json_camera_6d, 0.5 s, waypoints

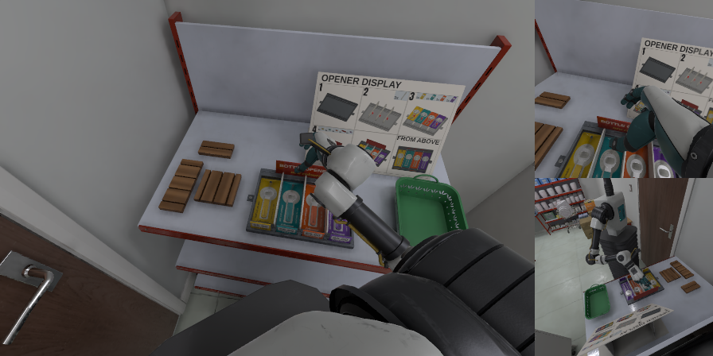R 97 -60 708, -46 30 84, 30 -83 46, 70, tips 15 4 124, 24 89 126, 6 89 126, -10 40 66, -21 39 60. Base. Head -27 53. Camera 1540, 0 -60 -80
{"arm": {"position": [0.097, -0.060, 0.708], "rotation": [-0.835, -0.466, -0.293, 0.303, -0.833, 0.462], "gripper": 0.070, "thumb": [0.015, 0.004, 0.124], "index": [0.024, 0.089, 0.126], "middle": [0.006, 0.089, 0.126], "ring": [-0.010, 0.040, 0.066], "little": [-0.021, 0.039, 0.060]}, "base": [0.000, 0.000, 0.000], "head": [-0.479, 0.930]}

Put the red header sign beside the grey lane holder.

{"done": true}
